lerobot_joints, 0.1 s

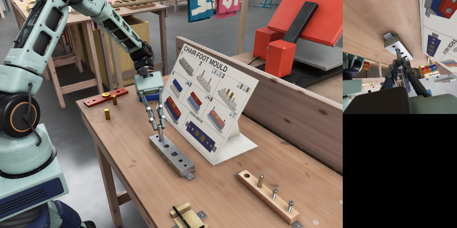R joints -36 43 -14 100 -28 72 -35, 437 18 971, -18 -72 -67, 97 -25 2, 15. Torso joints 393. Base. Camera 82 -696 1506, 42 74 -53, 86 -52 -4
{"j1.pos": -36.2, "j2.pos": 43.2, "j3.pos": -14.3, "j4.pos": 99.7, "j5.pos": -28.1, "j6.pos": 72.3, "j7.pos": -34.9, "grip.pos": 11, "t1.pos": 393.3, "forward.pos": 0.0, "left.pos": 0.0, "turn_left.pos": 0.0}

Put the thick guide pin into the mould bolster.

{"j1.pos": -34.6, "j2.pos": 45.0, "j3.pos": -13.6, "j4.pos": 100.1, "j5.pos": -27.1, "j6.pos": 68.5, "j7.pos": -35.7, "grip.pos": 0, "t1.pos": 390.9, "forward.pos": -0.1, "left.pos": -0.2, "turn_left.pos": 0.0}
